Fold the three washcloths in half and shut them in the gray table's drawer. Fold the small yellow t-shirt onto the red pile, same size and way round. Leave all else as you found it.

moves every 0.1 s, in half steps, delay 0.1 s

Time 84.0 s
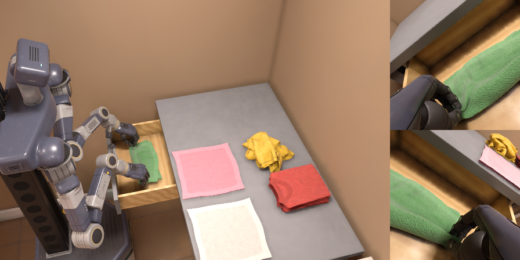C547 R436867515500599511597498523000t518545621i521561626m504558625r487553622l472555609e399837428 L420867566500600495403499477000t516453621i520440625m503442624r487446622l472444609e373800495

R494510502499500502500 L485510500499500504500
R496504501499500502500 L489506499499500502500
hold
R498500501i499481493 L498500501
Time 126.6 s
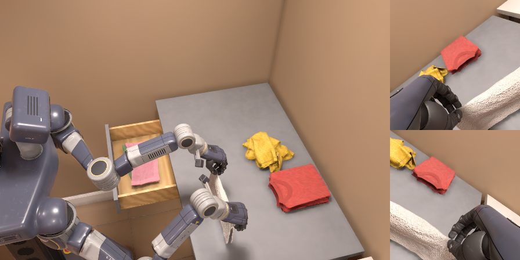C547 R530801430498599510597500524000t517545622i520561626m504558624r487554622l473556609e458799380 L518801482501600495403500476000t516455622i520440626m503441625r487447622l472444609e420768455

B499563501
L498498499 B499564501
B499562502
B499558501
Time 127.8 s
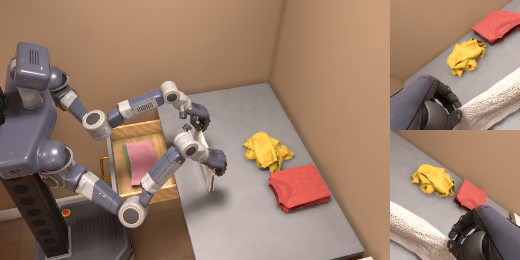C547 R518802480498599510597500525000t517545622i520561626m504558624r487554622l473556609e446799430 L505801531501600495403500476000t516455622i520440626m503441625r487447622l472444609e407768504

hold
hold
hold
hold
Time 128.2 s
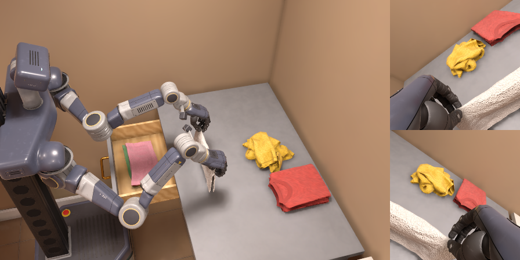C547 R518802480498599510597500525000t517545622i520561626m504558624r487554622l473556609e446799430 L505801532501600495403500476000t516455622i520440626m503441625r487447622l472444609e407768504

L498498499
hold
hold
hold
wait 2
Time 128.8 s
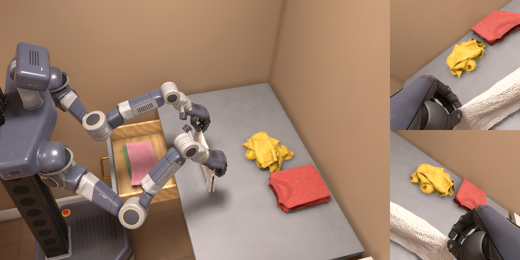C547 R518802480498599510597500525000t517545622i520561626m504558624r487554622l473556609e446799430 L505801531501600495403500476000t516455622i520440626m503441625r487447622l472444609e407768504

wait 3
R474498518501500496500 L474500518501500496500
R451498532500502494500 L451500534502500493500
R442498537502502493500 L442498539502500493500
R442496539502500493500 L442498539502500493500
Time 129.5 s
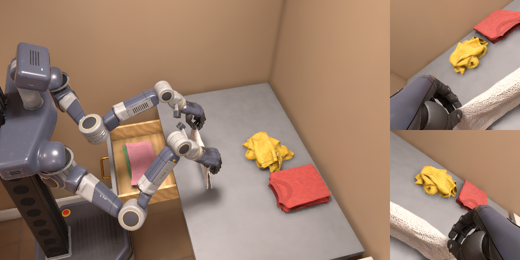C547 R510801485502599511597495524000t517545621i520561626m504558624r487554622l473556609e444803430 L497801537505600496403504476000t516455622i520440626m503441625r487447622l472444609e402770500

R444500538500500494500 L444500538502500493500e474496480
R445500540502502493500 L446500538502500493500e474498480
R444498538502502493500 L445498540500500494500e479498485
R444498538502500491500 L445498540502500491500
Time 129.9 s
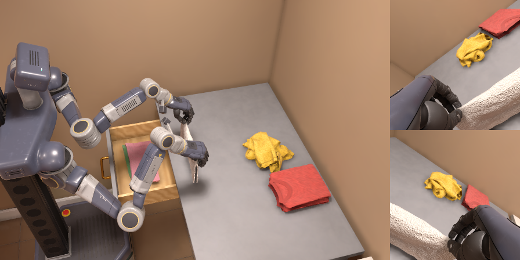C547 R498801494508599513597490523000t517545621i520561626m504558624r487554622l473556609e442807432 L486801545511599497403510476000t516455622i520440626m503441625r487447622l472444609e396769495

R442500539500500494500 L444500538502500491500
R444498538500502494500 L444498538502500493500
R444498538502502493500e502506514 L444500538502500493500
R444500538502500493500 L444500538502500493500
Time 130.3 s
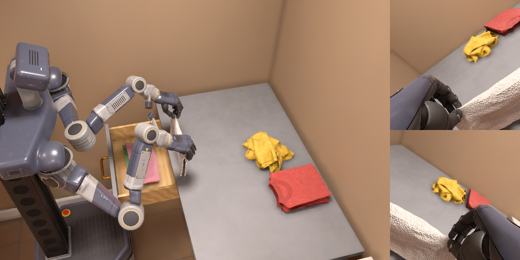C547 R486801502514598514596484521000t517545621i520561626m504558624r487554622l473556609e442810435 L474802553517598499404516476000t516455622i520440626m503441625r487447622l472444609e392770492

R446504538500500494500 L446504538500500494500e495496497
R447508540500502494500 L447508540500500494500e500498500
R449516539502502491500 L449516539502500493500e502508501
R451524539502500491500e496510509 L451526539502500491500e505518503
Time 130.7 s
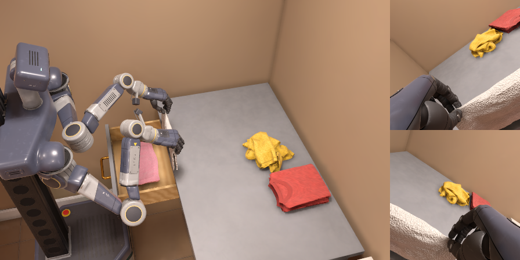C547 R475804510519597515595478520000t517545621i520561626m504558624r487554622l473556609e442812440 L463804562523597500405522476000t516455622i520440626m503441625r487447622l472444609e391771492

R453530538502500491500e489522520 L453532538502498491500e509522504
R454536538502500491500e484532525 L455536540502498493500e513528509
R458540535502500493500e482532517 L460540536502500493500e515534510
R465542531502500493500e480528510 L464544529502500491500e513538511
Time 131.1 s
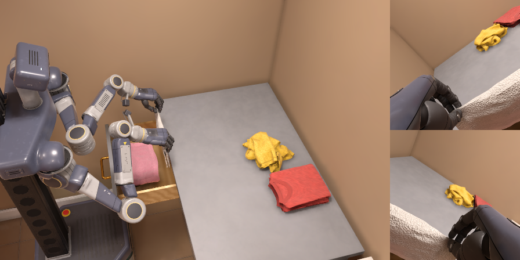C547 R466811518525595516594472520000t517545621i520561626m504558624r487554622l473556609e439818444 L454812570529596501407528476000t516455621i520440626m503441625r487447622l472444609e393777493

R475548522e477530498 L472550520e508538508
R482556511e472532489 L483554513e504538507
R491560505e465532481 L491558507e497540505
R496560501e462530475 L496560501e490540503
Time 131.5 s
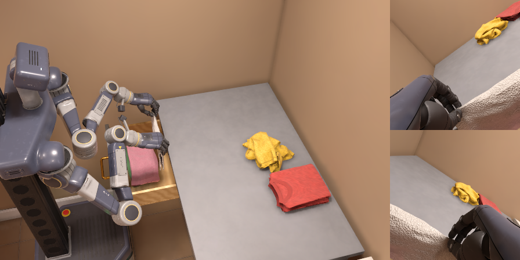C547 R462825522527595517593470520000t517545621i520561626m504558624r487554622l473556609e433824442 L450825573531595502408531476000t516455621i520440626m503441625r487447622l472444609e393786495

R496558499e462528475 L494558500e485536500
R491552498e465526479 L491552498e485532500
R484542496499500502500e473520485 L485542498499500502500e487522499
R480532495498500507500e481514491 L480534495498500507500e491512498
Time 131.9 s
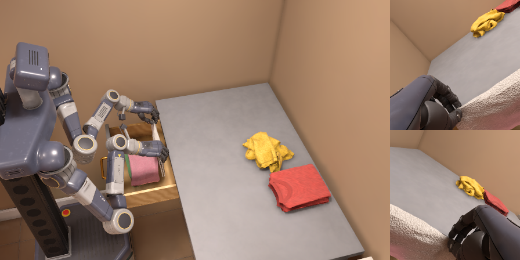C547 R461835521526595516594471520000t517545621i520561626m504558624r487554622l473556609e426830437 L448835573530595502408530476000t516455621i520440626m503441625r487447622l472444609e391793495

R476524494498500509500e484510494 L474526495498500509500e493506498
R471522494498500509500 L472522495498500509500e493502496
R471522494498500509500 L471520494498500509500
R471522494498498509500 L471522494498502509500
